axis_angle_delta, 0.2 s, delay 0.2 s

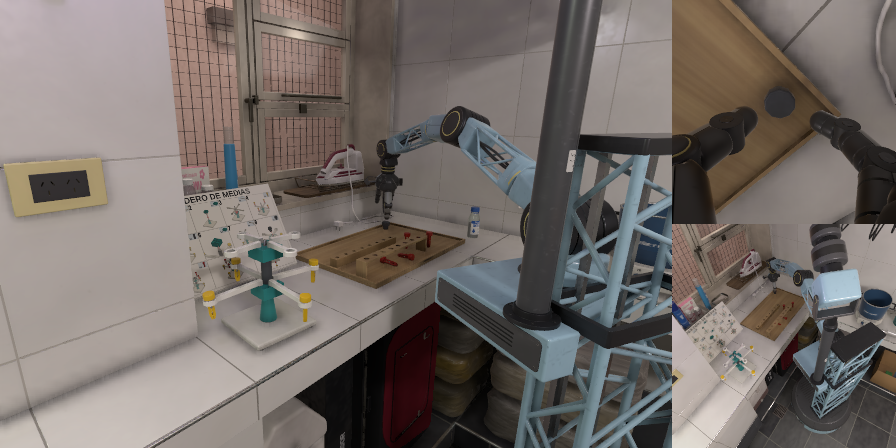R 989 -69 89, 6 -3 -100, 93 -36 7, 49, tips 0 -37 176, 30 125 157, 0 35 178, -30 124 157. Base. Camera -502 727 503, 90 -34 -27, -35 -94 1

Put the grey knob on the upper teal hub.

position: -0.2 0.0 -3.8; gripper: 4.3; thumb: 0.0 0.5 0.0; index: 0.0 0.0 0.0; middle: 0.0 -0.5 0.0; ring: 0.0 0.0 0.0
base: 0.0 0.0 0.0
